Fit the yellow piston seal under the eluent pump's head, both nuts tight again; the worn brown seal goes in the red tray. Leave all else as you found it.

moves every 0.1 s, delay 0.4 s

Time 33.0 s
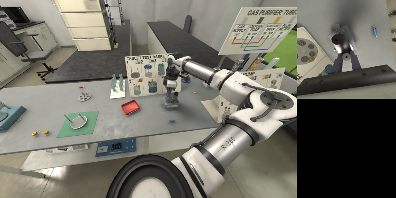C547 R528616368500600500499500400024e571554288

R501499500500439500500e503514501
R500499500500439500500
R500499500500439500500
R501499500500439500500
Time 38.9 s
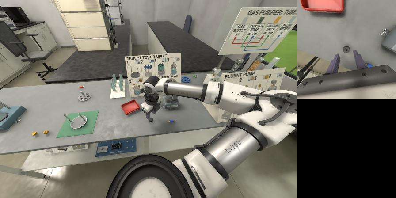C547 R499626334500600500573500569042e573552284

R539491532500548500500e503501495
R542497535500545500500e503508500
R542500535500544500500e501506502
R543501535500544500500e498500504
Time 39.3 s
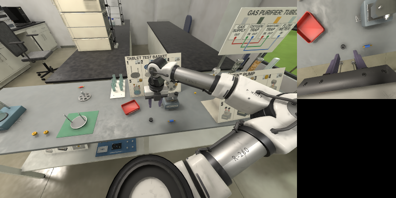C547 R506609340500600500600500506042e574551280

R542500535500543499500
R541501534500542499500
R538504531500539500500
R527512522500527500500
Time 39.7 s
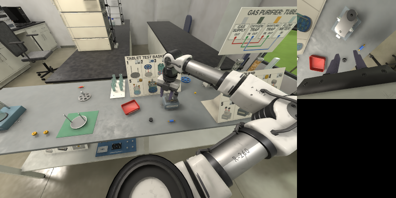C547 R523608354500600500582500443042e575552279

R514519512500514499500
R505520505500505499500
R501517502501502500460
R499510500501500500460
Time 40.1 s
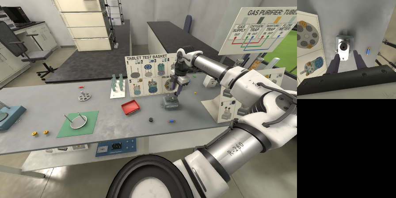C547 R539609368499600500537500407042e573551283

R500504500500500500460
hold
hold
hold
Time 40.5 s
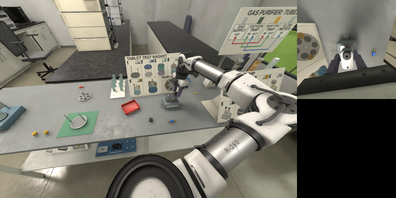C547 R541617370500600500529500404042e573554285

hold
R500500500500500500466
hold
hold
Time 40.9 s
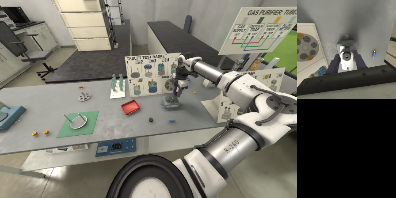C547 R541617370500600500529500404041e573555285

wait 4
R500500500501475500500
R500500500501451500500
R500500500501440500500
R500500500501440500500
R500500500501439500500
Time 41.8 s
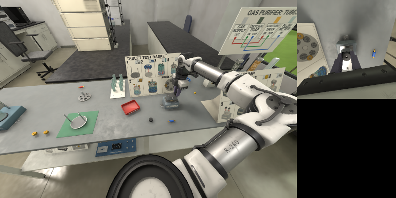C547 R541617370500600499529500404024e573555285

R500500500500439500500
R500500500500439500500
R501500499500439500500
R501500499500439500500
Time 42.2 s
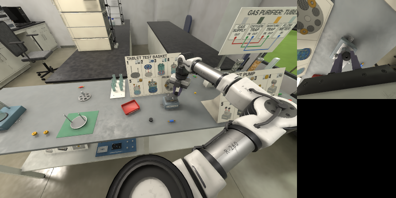C547 R541617370500600500588500452024e574559285

R501500499500440500500
R501500500500440501500
R501500500500439501500
R501500500500439500500
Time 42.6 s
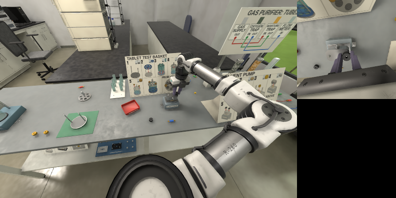C547 R541617370501600500593500538024e575563286

R502500500500440500500e501512502
R502500500500440500500
R502500500500439500500
R502500500500439500500
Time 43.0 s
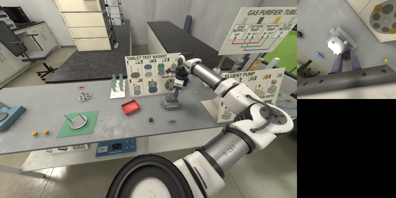C547 R541617370500600500530500595024e576566286

R502500501501440500500
R501500501501440500500
R501500501501443500500
R501500501501463500500
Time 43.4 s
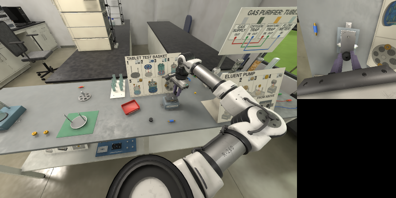C547 R541617370500600500445500584024e576570287

hold
hold
hold
R501500501500500500510
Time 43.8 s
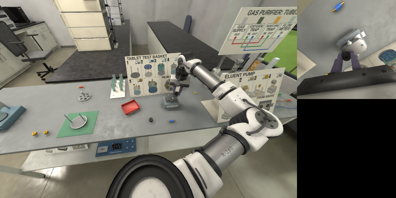C547 R541617369500600500401500513024e576572287

R501500501500500500509
hold
hold
hold
hold
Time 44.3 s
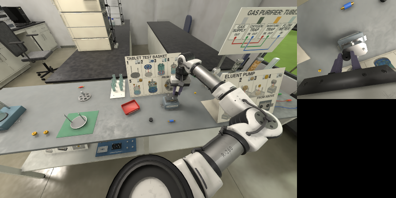C547 R541617369500600500400500500024e576572287

R500500500500514500500
R500500500500537500500
R500500500500554500500
R500500500500560500500
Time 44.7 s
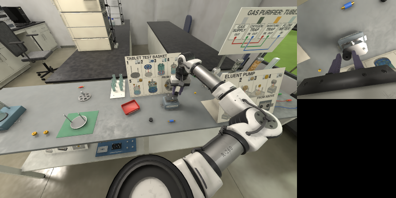C547 R541617370500600500400500500033e576572287

R500500500500561500500
R500500500500561500500
R500500500500561500500
R500500500500560500500
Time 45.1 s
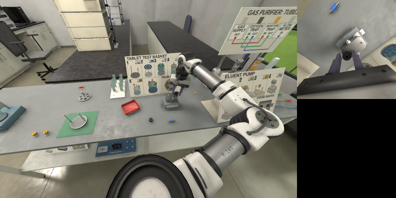C547 R541616370500600500410500544033e576571287

R500500500500560500500e500496499
R500499500500561500500
R499500500500561500500
R500500500500561500500
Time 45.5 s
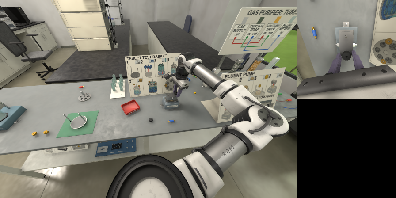C547 R541617370500600500477500597033e576568286

R500500500500561500500
R500500500500561500500
R500500500500560500500
R500500500500560500500
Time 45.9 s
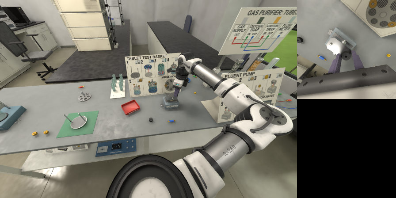C547 R541617370500600500560500580033e576566286

R500499500500561500500
R500500500500561500500
R500500500500561500500
R499500500500560500500
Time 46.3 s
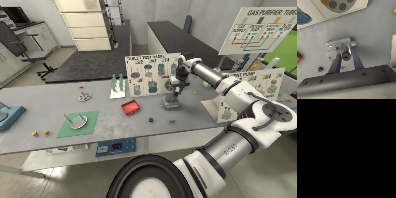C547 R541617370500600500600500504033e575562285

R500500500499560500500
R500500500500561500500e496490500
R500500500500561500500
R499499500500561500500
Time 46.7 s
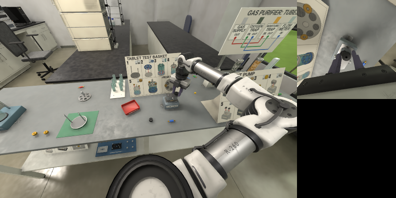C547 R541617370500600500567500425033e574557285

R500499501500547500467
R500500501500524500500
hold
hold
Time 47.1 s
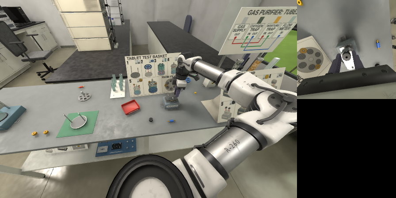C547 R541617370500600500485500401033e572552285

hold
hold
R501499500500487500500
R501499500500463500500
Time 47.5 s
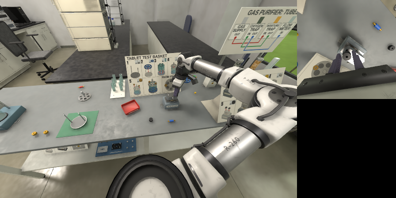C547 R541616370500600500445500417028e571548285

R501499500500446500500
R501499500500440500500
R501500501500439500500
R501500501500439500500
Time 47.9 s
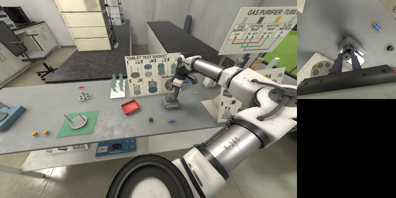C547 R541616370500600499450500413024e571549285

R501500501500439500500
R501500501500439500500
R501500501500439500500
R501500501500439500500
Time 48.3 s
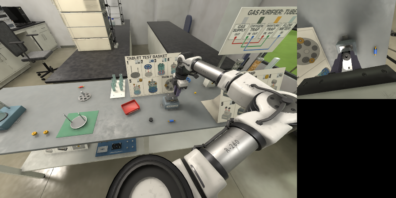C547 R541616369500600500530499405024e573554285

R501500501500439500500e503513501
R501500501500439500500
R501500501500440500500
R501500501500439500500
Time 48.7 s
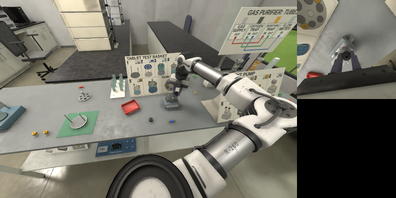C547 R541616370501600500593499462024e574559285

R501500501500439500500
R500500501500439500500
R500500500500439500500
R500500500500439500500
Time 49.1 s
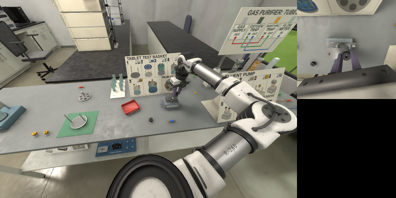C547 R541616370501600500588500547024e575564286

R501500500500439500500
R501500500500439500500
R500500500500439500500
R500500500500439500500
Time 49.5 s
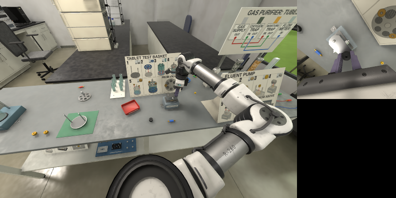C547 R541616370500600500520500598024e576567286

R500500500500439500500e500511503
R501500500500440500500
R501500500500453500500
R501500500500476500500
